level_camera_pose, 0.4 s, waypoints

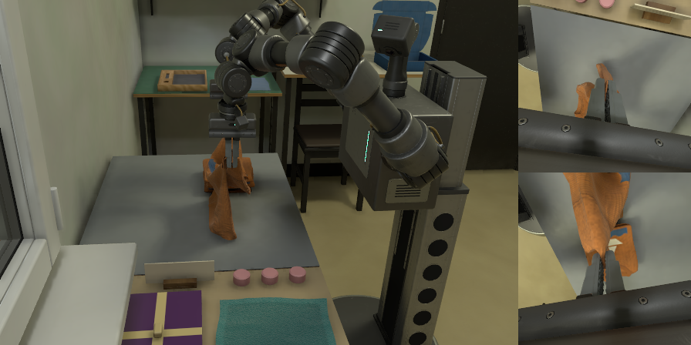R -79 501 1412, 0 100 1, -99 0 -10, 5. L -53 500 1102, 0 100 0, -100 0 -7, 3. Base. Camera 770, 1 43 90, 100 -3 0
R480625603500600501401500490005 L487625526500600500400500493003 B500500500

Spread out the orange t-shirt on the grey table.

R480623604500600501401500488007 L489623525500600500401500489000
